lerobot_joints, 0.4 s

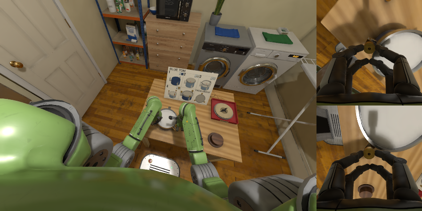R joints -22 -18 40 82 133 130 149, 403 -63 870, 0 1 -100, 99 12 0, 22, tips 18 -19 146, 18 19 146, -18 7 143, -18 -5 142. L joints -14 -28 49 81 45 -127 -158, 395 121 871, 0 0 -100, 80 -60 1, 23, tips 19 20 147, 18 -19 147, -18 -7 143, -18 7 143. Torso joints 801. Base. Camera 98 18 1632, 49 13 -86, 26 -97 0
{"right_j1.pos": -22.5, "right_j2.pos": -18.4, "right_j3.pos": 39.9, "right_j4.pos": 82.3, "right_j5.pos": 133.2, "right_j6.pos": 130.2, "right_j7.pos": 148.8, "right_grip.pos": 18, "right_thumb_x.pos": 18.1, "right_thumb_y.pos": -18.9, "right_thumb_z.pos": 146.4, "right_index_x.pos": 18.4, "right_index_y.pos": 19.4, "right_index_z.pos": 146.3, "right_middle_x.pos": -18.4, "right_middle_y.pos": 7.5, "right_middle_z.pos": 142.7, "right_ring_x.pos": -18.4, "right_ring_y.pos": -5.4, "right_ring_z.pos": 142.5, "left_j1.pos": -13.6, "left_j2.pos": -27.9, "left_j3.pos": 48.8, "left_j4.pos": 81.2, "left_j5.pos": 45.5, "left_j6.pos": -127.3, "left_j7.pos": -157.7, "left_grip.pos": 18, "left_thumb_x.pos": 18.7, "left_thumb_y.pos": 19.6, "left_thumb_z.pos": 147.3, "left_index_x.pos": 18.4, "left_index_y.pos": -19.4, "left_index_z.pos": 146.8, "left_middle_x.pos": -18.4, "left_middle_y.pos": -7.3, "left_middle_z.pos": 142.9, "left_ring_x.pos": -18.4, "left_ring_y.pos": 7.1, "left_ring_z.pos": 142.6, "t1.pos": 800.8, "forward.pos": 0.0, "left.pos": 0.0, "turn_left.pos": 0.0}

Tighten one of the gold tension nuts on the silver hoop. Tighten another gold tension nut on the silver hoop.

{"right_j1.pos": -22.3, "right_j2.pos": -18.0, "right_j3.pos": 41.8, "right_j4.pos": 79.2, "right_j5.pos": 133.8, "right_j6.pos": 129.2, "right_j7.pos": 130.4, "right_grip.pos": 24, "right_thumb_x.pos": 18.1, "right_thumb_y.pos": -24.1, "right_thumb_z.pos": 146.4, "right_index_x.pos": 18.4, "right_index_y.pos": 24.2, "right_index_z.pos": 146.5, "right_middle_x.pos": -18.4, "right_middle_y.pos": 13.6, "right_middle_z.pos": 143.4, "right_ring_x.pos": -18.4, "right_ring_y.pos": -11.4, "right_ring_z.pos": 143.1, "left_j1.pos": -13.8, "left_j2.pos": -28.1, "left_j3.pos": 51.5, "left_j4.pos": 78.0, "left_j5.pos": 44.6, "left_j6.pos": -126.0, "left_j7.pos": -139.2, "left_grip.pos": 24, "left_thumb_x.pos": 18.7, "left_thumb_y.pos": 24.7, "left_thumb_z.pos": 147.0, "left_index_x.pos": 18.4, "left_index_y.pos": -24.4, "left_index_z.pos": 146.6, "left_middle_x.pos": -18.4, "left_middle_y.pos": -13.9, "left_middle_z.pos": 143.2, "left_ring_x.pos": -18.4, "left_ring_y.pos": 13.7, "left_ring_z.pos": 143.4, "t1.pos": 800.8, "forward.pos": 0.0, "left.pos": 0.1, "turn_left.pos": 0.0}
